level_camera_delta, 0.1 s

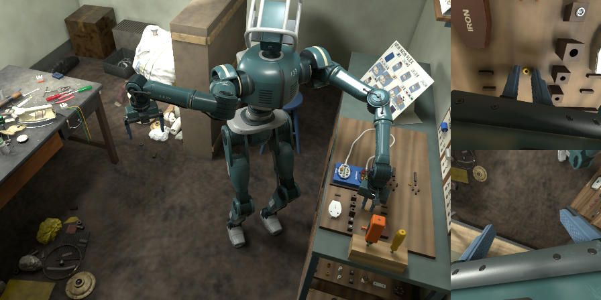R -301 907 1049, 0 100 0, 94 0 35, 110. L 575 1213 927, 0 100 -1, -86 1 51, 20. Base. Camera 1253, 0 69 72, 100 0 0

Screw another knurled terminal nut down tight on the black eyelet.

L500506500500500500500 B500500500
